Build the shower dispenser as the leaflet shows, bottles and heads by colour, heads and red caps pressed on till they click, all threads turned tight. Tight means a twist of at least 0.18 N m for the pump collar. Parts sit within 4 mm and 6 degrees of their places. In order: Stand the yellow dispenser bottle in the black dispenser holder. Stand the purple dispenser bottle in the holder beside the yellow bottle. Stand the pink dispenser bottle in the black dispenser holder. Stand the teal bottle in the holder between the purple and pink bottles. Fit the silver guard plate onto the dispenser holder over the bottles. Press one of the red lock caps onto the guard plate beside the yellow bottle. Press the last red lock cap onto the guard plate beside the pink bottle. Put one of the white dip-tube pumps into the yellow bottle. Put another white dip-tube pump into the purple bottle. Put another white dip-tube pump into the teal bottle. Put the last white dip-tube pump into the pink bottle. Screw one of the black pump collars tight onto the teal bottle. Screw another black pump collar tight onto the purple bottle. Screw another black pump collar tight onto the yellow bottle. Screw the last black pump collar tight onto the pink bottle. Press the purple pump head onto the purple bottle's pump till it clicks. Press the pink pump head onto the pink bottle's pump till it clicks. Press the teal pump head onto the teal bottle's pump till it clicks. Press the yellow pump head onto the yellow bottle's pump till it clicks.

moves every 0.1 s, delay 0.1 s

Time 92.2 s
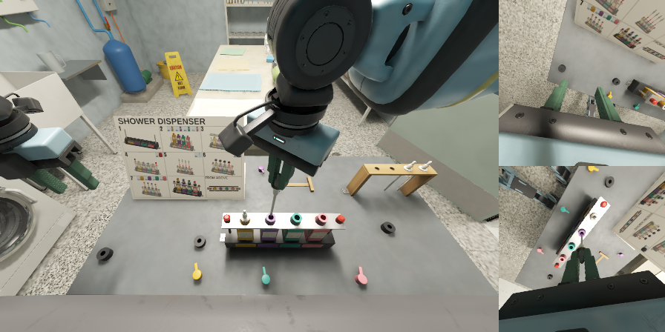C548 R512564296499600500423500563011e590514294 L410573299500600500599500516052e358537245 E500548

R501524502
R500531501e500512504
R500538500
R500541500
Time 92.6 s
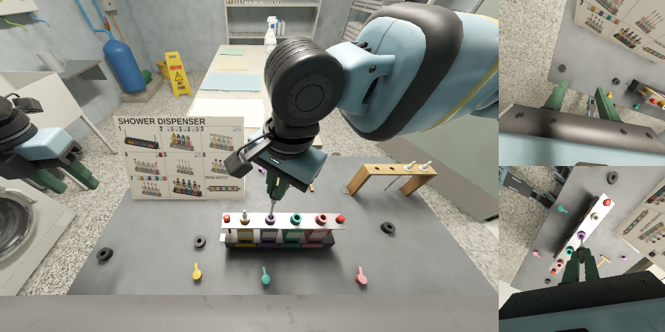C548 R512576297500600500423500563011e590519296 L410574299500600500599500516052e358537245 E500548

R500538500
R500532501
R500528500
R500525500e497509502
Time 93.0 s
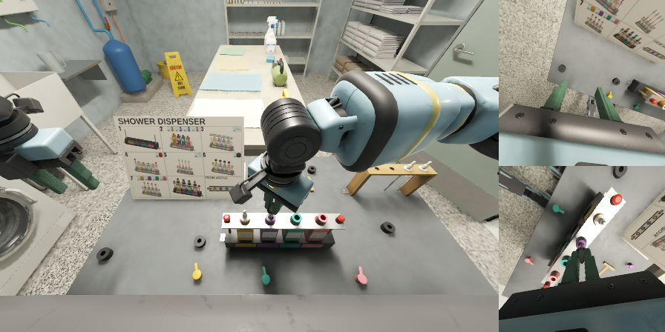C548 R512592297499600500423500563011e590528298 L410574299500600500599500516052e358537245 E500548

R500519500e497507502
R500512500
R500506500
hold
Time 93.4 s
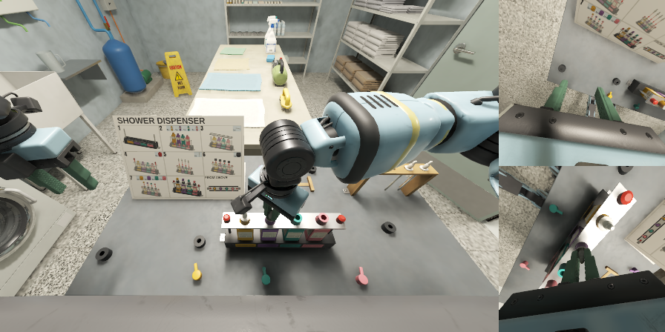C548 R512598296499600500423500563011e589532299 L410573299500600500599500516052e358537245 E500548

hold
hold
R500501500500500499513
hold
hold
